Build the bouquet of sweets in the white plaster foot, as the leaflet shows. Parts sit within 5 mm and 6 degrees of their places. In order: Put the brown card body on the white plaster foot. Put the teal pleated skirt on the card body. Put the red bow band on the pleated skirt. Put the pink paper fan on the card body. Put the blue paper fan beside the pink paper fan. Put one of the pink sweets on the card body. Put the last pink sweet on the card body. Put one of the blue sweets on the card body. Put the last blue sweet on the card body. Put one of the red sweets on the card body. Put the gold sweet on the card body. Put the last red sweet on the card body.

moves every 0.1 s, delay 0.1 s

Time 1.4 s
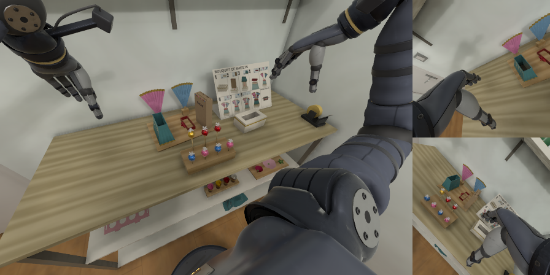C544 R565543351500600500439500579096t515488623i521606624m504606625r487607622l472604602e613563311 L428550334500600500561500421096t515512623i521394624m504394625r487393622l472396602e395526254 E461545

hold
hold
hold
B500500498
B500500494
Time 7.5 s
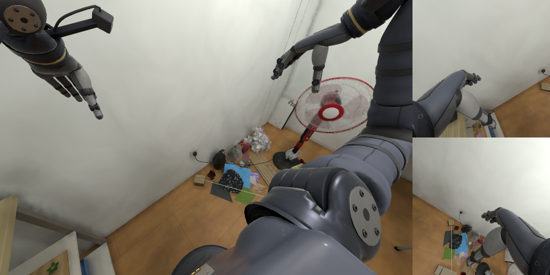C544 R565543350500600499439500579096t515488623i521606624m504606625r487607622l472604602e613563310 L428550334500600500561500421096t515512623i521394624m504394625r487393622l472396602e395526253 E461545

B535500499
B524500499
B512500500
B503500504
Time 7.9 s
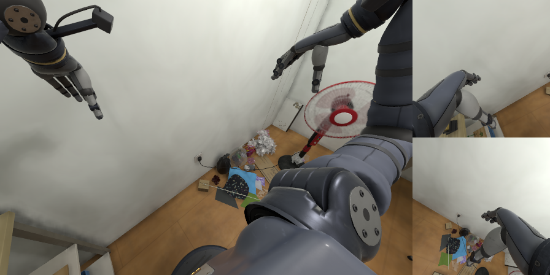C544 R565543350500600499439501579096t515488623i521606624m504606625r487607622l472604602e614563309 L428550334500600500561500421096t515512623i521394624m504394625r487393622l472396602e395526253 E461545

R502499496501500500500 B499500511
B499500520
R498499500 L498500500 B500500530
R497500502 B500500540
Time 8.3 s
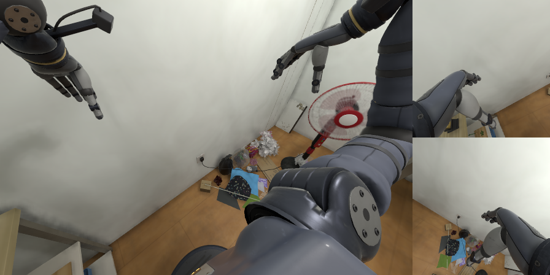C544 R565543350500600500439500579096t515488623i521606624m504606625r487607622l472604602e613563310 L428550334500600500561500421096t515512623i521394624m504394625r487393622l472396602e394526254 E461545

L497501500 B500500549
R499499499 B500500556
B500500562
L499499499 B500500568
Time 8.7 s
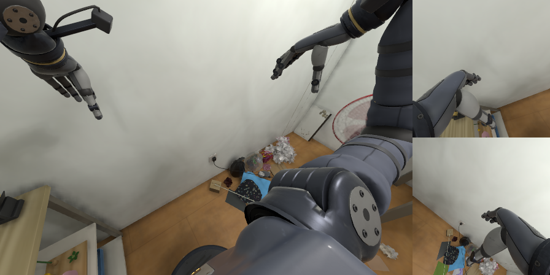C544 R565543350500600500439500579096t515488623i521606624m504606625r487607622l472604602e613563310 L428550334500600500561500421096t515512623i521394624m504394625r487393622l472396602e394526254 E461545

L499500499 B500500573
R499500500 B500500577
R499500500500499500500 B500500580
B500500582
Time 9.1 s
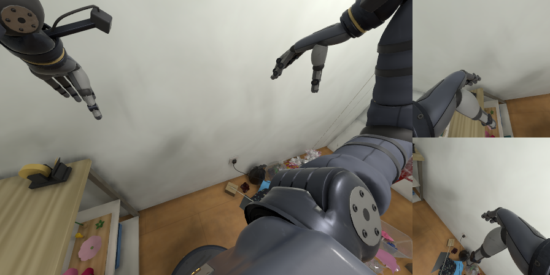C544 R565543350500600500439500579096t515488623i521606624m504606625r487607622l472604602e613563310 L428550334500600500561500421096t515512623i521394624m504394625r487393622l472396602e394526253 E461545

B500500582
B500500581
B500500579
B500500577
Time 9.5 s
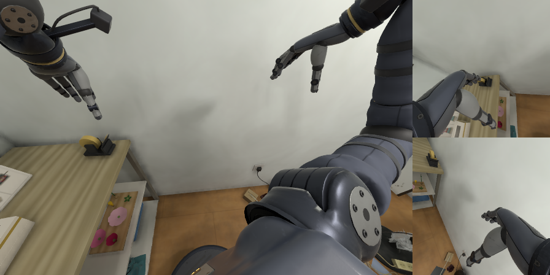C544 R564543351500600500438500579096t515488623i521606624m504606625r487607622l472604602e613563310 L428550334500600500561500421096t515512623i521394624m504394625r487393622l472396602e394526253 E461545

B500500572
B500500566
B500500560
R501500499 B500500553
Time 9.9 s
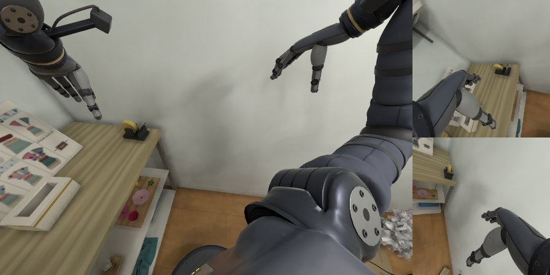C544 R565543351500600500439500579096t515488623i521606624m504606625r487607622l472604602e613563310 L428550334500600500561500421096t515512623i521394624m504394625r487393622l472396602e394526253 E461545

B500500544
L501500500 B500500535
B500500527
R502500500500501500500 L501499501 B500500517
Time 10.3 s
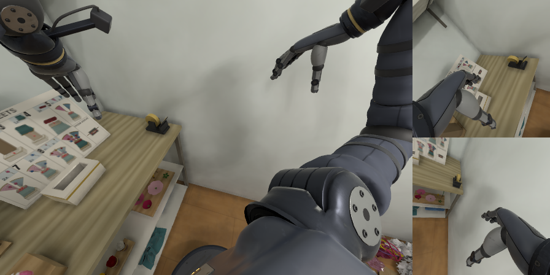C544 R565543350500600500439500579096t515488623i521606624m504606625r487607622l472604602e613563310 L428550334500600500561500421096t515512623i521394624m504394625r487393622l472396602e394526254 E461545

R502500499 L501499501 B500500507
hold
hold
hold
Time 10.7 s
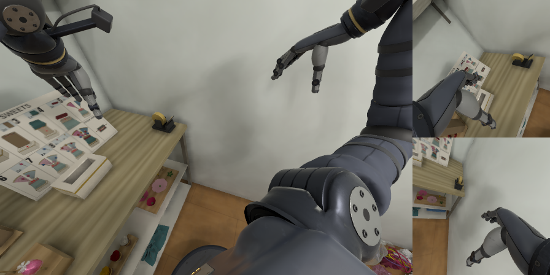C544 R565543350500600500439500579096t515488623i521606624m504606625r487607622l472604602e613563310 L428550334500600500561500421096t515512623i521394624m504394625r487393622l472396602e395526254 E461545

hold
E501500
E513498
E538493
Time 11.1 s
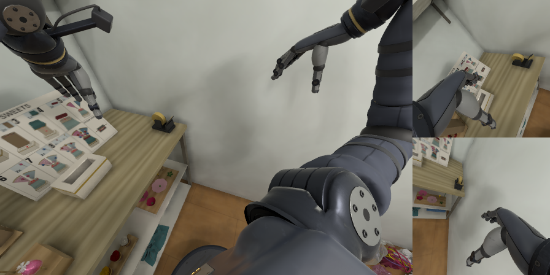C544 R565543350500600500439500579096t515488623i521606624m504606625r487607622l472604602e613563310 L428550334500600500561500421096t515512623i521394624m504394625r487393622l472396602e395526254 E461545

E570487
E602482
E628477
E646474
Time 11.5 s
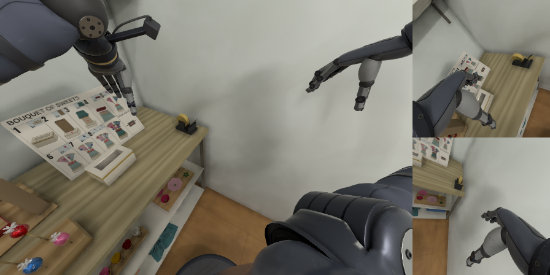C541 R591544331500600500460500592096t515488623i521606624m504606625r487607622l472604602e628564280 L454551348500600500540500408096t515512623i521394624m504394625r487393622l472396602e403527278 E475542

E652473
E648474
E632477
E607481
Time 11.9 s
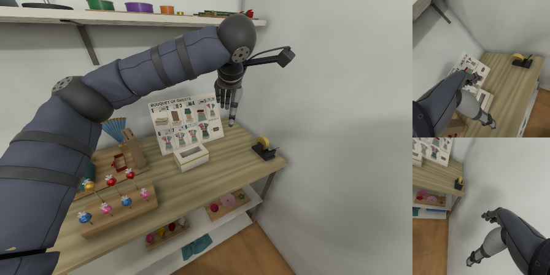C535 R632546257500600500522500598096t515488623i521606624m504606625r487607622l472604602e632566194 L531553351500600500478500402096t515512623i521394624m504394625r487393622l472396602e448529325 E511536

E573487
hold
hold
hold
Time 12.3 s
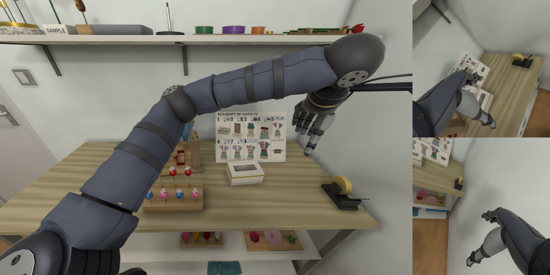C531 R631547205500600500556500583096t515488623i521606624m504606625r487607622l472604602e609567147 L573554330500600500444500417096t515512623i521394624m504394625r487393622l472396602e487530337 E533532

hold
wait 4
Li501500500r500507501l500501501
Li502500500m501500500r500533498l502518507
Lm502500500r502561474l505549500
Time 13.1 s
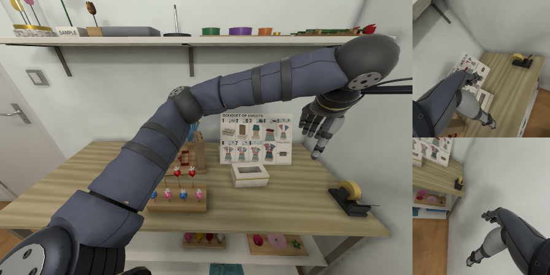C531 R631547203500600500558500581096t515488623i521606624m504606625r487607622l472604602e607567145 L575554329500600500442500419096t515512623i521394624m504394625r488395622l472396602e489530337 E534532

Li502500500r502554453l507562474
Lr504529452l505542454
Lr502507474l503514461
Lr500501492l501500483
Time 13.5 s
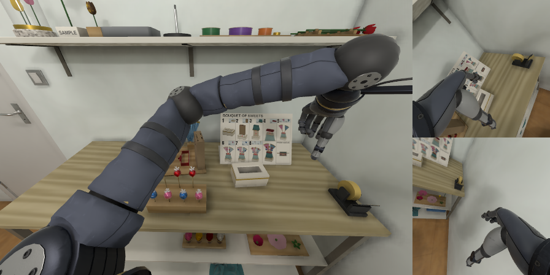C531 R631547203500600500558500581096t515488623i521606624m504606625r487607622l472604602e607567145 L575554329500600500442500418096t515512623i524395624m506394625r490459578l478461580e489530337 E534532

Lr500500495l501500494
L499500500t500493501i500510501m500508500l500500496
R499502501501500500500 L498501502t500488501i500515501m500512500l500500497
R497507503502500501500 L494502506500501500500t500488501i500513500m500512500
